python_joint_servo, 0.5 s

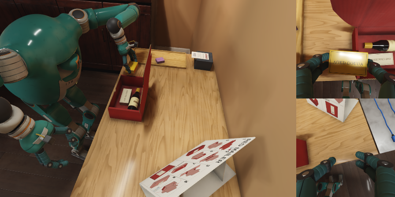R joints 127 125 -93 124 -78 66 -60, 438 -413 975, 43 14 -89, -3 -99 -17, 45, tips 0 -31 146, 12 31 147, -12 31 147. L joints 97 71 -54 140 -101 98 5, 421 172 909, 34 4 -94, 11 -99 0, 81, tips 0 54 146, 12 -42 147, -12 -45 147. Torso joints 385. Base. Camera 747 -567 1499, -19 65 -73, 95 31 3
right.servo_j([2.218, 2.185, -1.617, 2.169, -1.354, 1.156, -1.051])
right.gripper.move(0.045)
right.move_thumb(0.000, -0.031, 0.146)
right.move_index(0.012, 0.031, 0.147)
right.move_middle(-0.012, 0.031, 0.147)
left.servo_j([1.696, 1.243, -0.944, 2.437, -1.762, 1.717, 0.088])
left.gripper.move(0.081)
left.move_thumb(0.000, 0.054, 0.146)
left.move_index(0.012, -0.042, 0.147)
left.move_middle(-0.012, -0.045, 0.147)
torso.move(0.385)
base.move(0.000, 0.000, 0.000)

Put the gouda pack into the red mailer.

right.servo_j([2.219, 2.186, -1.617, 2.169, -1.353, 1.156, -1.052])
right.gripper.move(0.046)
right.move_index(0.012, 0.032, 0.147)
left.servo_j([1.950, 0.845, -1.191, 2.190, -1.794, 1.739, 0.346])
left.gripper.move(0.066)
left.move_thumb(0.000, 0.045, 0.146)
left.move_index(0.012, -0.028, 0.145)
left.move_middle(-0.012, -0.046, 0.147)
